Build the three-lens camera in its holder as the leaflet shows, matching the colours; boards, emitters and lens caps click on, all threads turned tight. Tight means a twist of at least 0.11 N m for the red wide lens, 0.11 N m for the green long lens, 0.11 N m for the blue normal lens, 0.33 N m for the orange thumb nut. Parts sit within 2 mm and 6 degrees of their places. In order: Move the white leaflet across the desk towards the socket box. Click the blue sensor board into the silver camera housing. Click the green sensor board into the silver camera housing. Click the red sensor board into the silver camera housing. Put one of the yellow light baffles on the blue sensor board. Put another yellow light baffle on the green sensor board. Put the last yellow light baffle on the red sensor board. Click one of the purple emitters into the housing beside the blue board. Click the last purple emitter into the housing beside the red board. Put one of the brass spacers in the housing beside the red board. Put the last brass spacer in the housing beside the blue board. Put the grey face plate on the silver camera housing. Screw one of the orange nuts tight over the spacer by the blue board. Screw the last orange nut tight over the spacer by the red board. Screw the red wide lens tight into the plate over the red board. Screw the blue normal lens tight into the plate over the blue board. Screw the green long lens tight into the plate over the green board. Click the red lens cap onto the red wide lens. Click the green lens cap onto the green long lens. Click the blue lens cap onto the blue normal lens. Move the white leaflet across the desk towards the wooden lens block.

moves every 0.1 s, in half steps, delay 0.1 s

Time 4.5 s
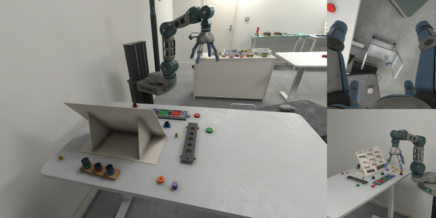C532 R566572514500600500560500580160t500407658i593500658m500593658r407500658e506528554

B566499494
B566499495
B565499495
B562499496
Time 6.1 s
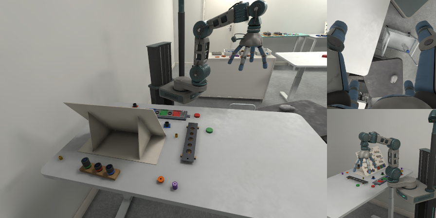C532 R611572467500600500566500576160t500407658i593500658m500593658r407500658e557528510

R499500497 B503499455
B504499448
B505499442
B505499436
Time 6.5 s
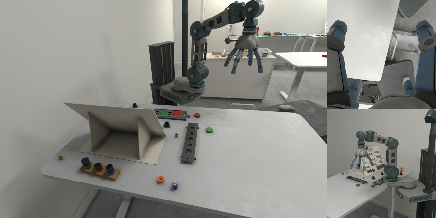C532 R599572453500600500576500565160t500407658i593500658m500593658r407500658e552528503

B505499432
R498500499 B505499428
B506499424
B506499422
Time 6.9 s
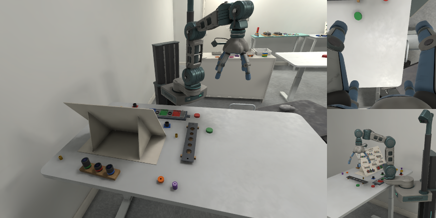C532 R577572435500600500588500547160t500407658i593500658m500593658r407500658e543528495

B506499421
B506499421
B506499421
B505498423
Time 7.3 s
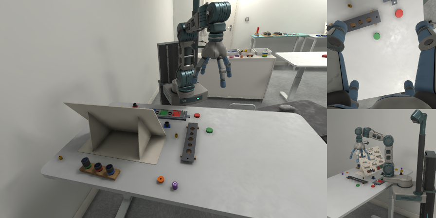C532 R549572422500600500597500524160t500407658i593500658m500593658r407500658e530528488

B505498426
B505498430
B505498435
B504498440
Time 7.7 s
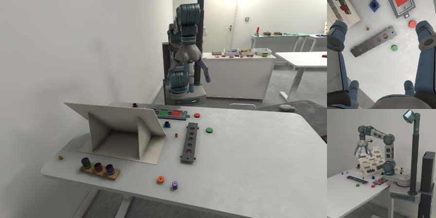C532 R520572416500600500600500501160t500407658i593500658m500593658r407500658e517528485

B503498445
B503498451
R502498501 B503498459
B502498467
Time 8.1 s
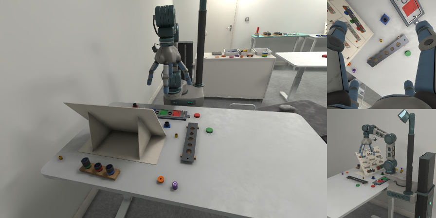C532 R499572416500600500599500484160t500407658i593500658m500593658r407500658e507528485

B501498475
R502500501 B501498483
B500498492
R503500499
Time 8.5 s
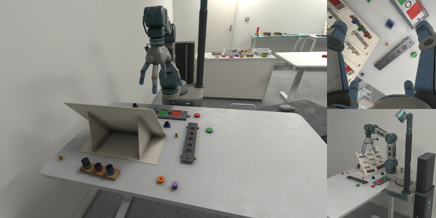C532 R491572417500600500597500478160t500407658i593500658m500593658r407500658e503528485

hold
R500500500
hold
hold
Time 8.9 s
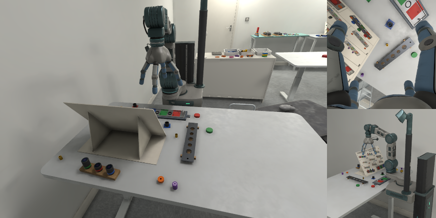C532 R491572417500600500598500478160t500407658i593500658m500593658r407500658e503528485

hold
R483498493497506501500t500508500i492500500m500492500r508500500 B500500500
R462498482496514500500t500512500i488500500m500488500r512500500
R439496470493522501500t500511500i489500500m500489500r511500500
R421496461490528502500t500511499i490500499m500490499r510500499
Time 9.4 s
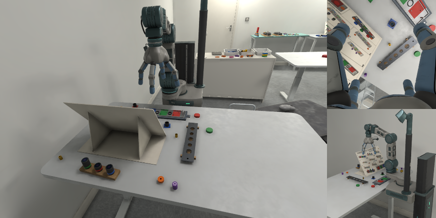C532 R488572415500600499596500473153t500414658i586500658m500586658r414500658e502528484

R410494456488532504500t500511500i489500500m500489500r511500500
R402494455488536504500t500511500i489500500m500489500r511500500
R401494452485536505500t500512500i489500500m500489500r511500500
R401496452485536505500t500511500i489500500m500489500r511500500
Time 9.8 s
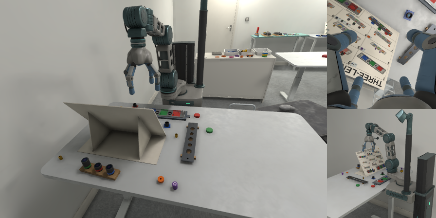C532 R469570406497600492588499452126t500429658i573500658m500573658r427500658e495529475

R403496451485536505500t500511500i489500500m500489500r511500500
R403500451486536503500t500512500i489500500m500489500r511500500
R407506453486534503500t500512500i489500500m500489500r511500500
R415508456486532503500t500512500i488500500m500488500r512500500
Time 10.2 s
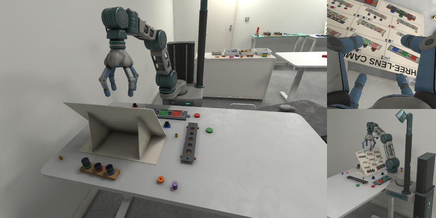C532 R449570395492598483572494431098t500443658i560500658m500560658r440500658e485534465

R431510463488526502500t500507500i488500500m500488500r512500500
R446510469490520502500t500505500i489500500m500489500r511500500
R464506478493514501500t500504500i494500500m500494500r506500500
R480502485495508502500t500504499i495500499m500495499r505500499
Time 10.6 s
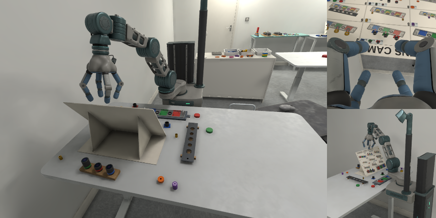C532 R432572386487597478556489418071t500455658i545500658m500545658r455500658e475542455

Rt500512497i484500496m500484496r516500496
R498500499t500501500i499500500m500499500r501500500
R500500500t500497501
hold
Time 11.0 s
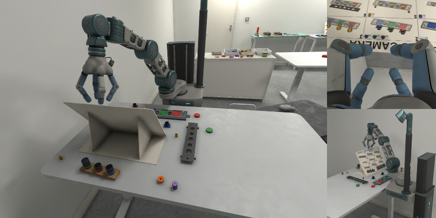C532 R430572385485596476554488417054t500463656i536500656m500536656r464500656e475542454

hold
Ri501500500m500501500r499500500
R500502500
R501512503505500498500
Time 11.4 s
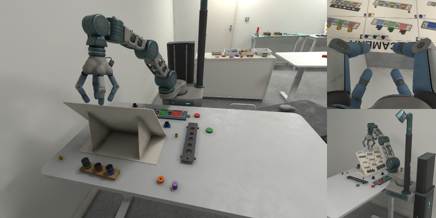C532 R430572385485596476554488417066t500457658i542500658m500542658r458500658e475542454

R505526504509500493500
R507540505515500491500
R505546509516500492500
R508544508515500491500
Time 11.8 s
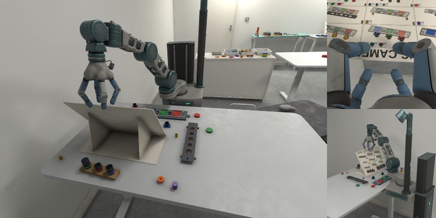C532 R431579386490598484554492416066t500457658i542500658m500542658r458500658e474544452

R508538508512500492500
R504528506509498493500
R501518503506500496500
hold
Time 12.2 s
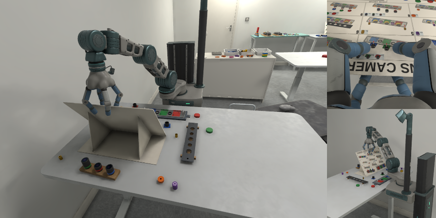C532 R433586388495600492554496416066t500457658i542500658m500542658r458500658e473547450

hold
hold
Rt500505500i495500500m500495500r505500500
hold
Rt500505500i495500500m500495500r505500500
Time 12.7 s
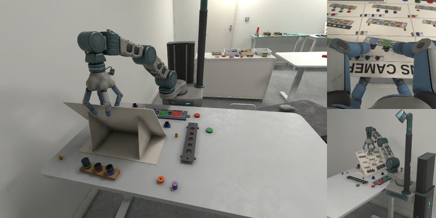C532 R433587388495600493553496415064t500458658i542500658m500542658r458500658e472547449

Rt500505500i495500500m500495500r505500500
Rt500505500i495500500m500495500r505500500
Rt500505500i495500500m500495500r505500500
Rt500505500i495500500m500495500r505500500
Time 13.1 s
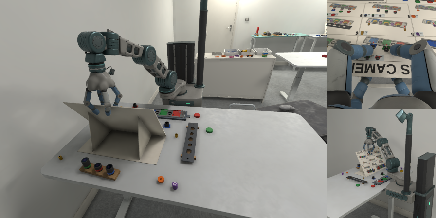C532 R433587388495600493553496415050t500466658i535500658m500535658r465500658e472547449

Rt500505500i495500500m500495500r505500500
Rt500505500i495500500m500495500r505500500
Rt500505500i495500500m500495500r505500500
Rt500505500i495500500m500495500r505500500
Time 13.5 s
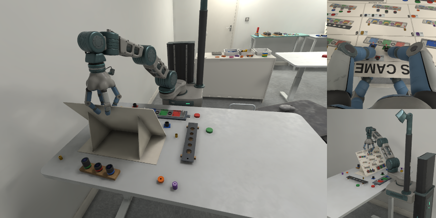C532 R433587388495600493553496415038t500472658i529500658m500529658r471500658e472547449

Rt500505500i495500500m500495500r505500500
Rt500501500i495500500m500495500r505500500
Ri495500500m500495500r505500500
Ri499500500m500495500r505500500
